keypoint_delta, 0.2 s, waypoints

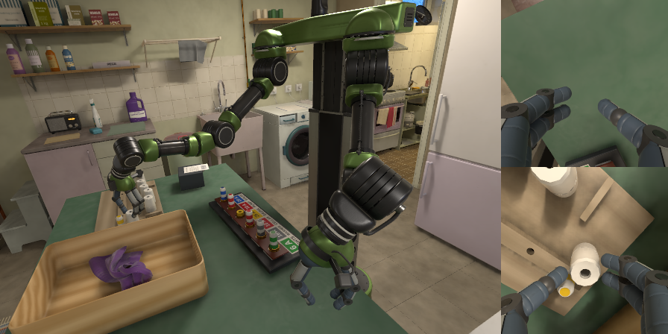R -458 459 789, 0 100 0, 92 0 -39, 38, tips 0 -28 145, 12 27 146, -12 27 146. L 106 416 356, 0 100 0, -100 0 2, 30, tips 0 24 145, 12 -23 147, -12 -23 147. Base. Camera 529, -3 38 93, 100 7 0

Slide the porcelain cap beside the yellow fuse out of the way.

R501504500508500496491500503t500507499i500494499m500494499 L500500500500500500500500500t500500501i500500500m500500500 B500500500
